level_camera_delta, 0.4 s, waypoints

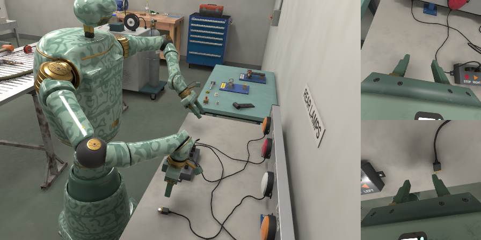R 2 719 750, -15 99 0, -20 -3 -98, 56. L 147 658 1248, 66 71 -24, -34 1 -94, 56. Base. Camera 792, 3 49 87, 100 -6 0

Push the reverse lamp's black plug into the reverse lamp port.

R496503457508499535500 L500500500 B500500500
